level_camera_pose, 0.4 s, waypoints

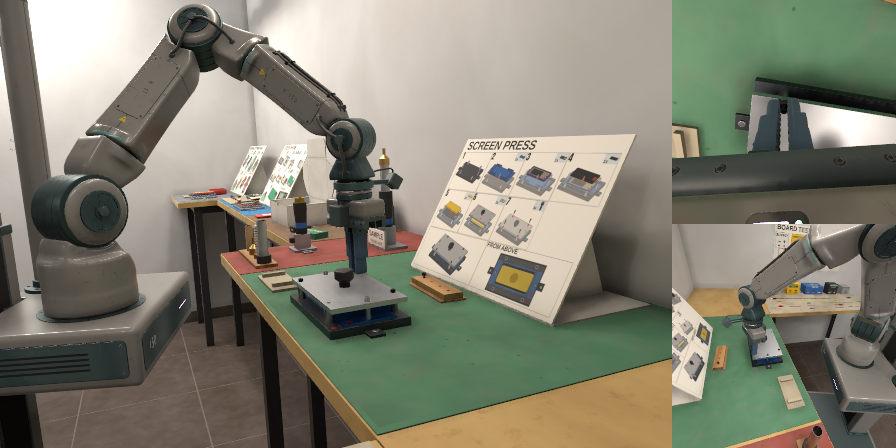R 26 225 938, 0 100 1, 58 0 -81, 7. Base. Camera 283, -1 16 99, 100 6 0
R507556484500600501558500419007 B500500500

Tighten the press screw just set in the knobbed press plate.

R506556484500600501569500428022
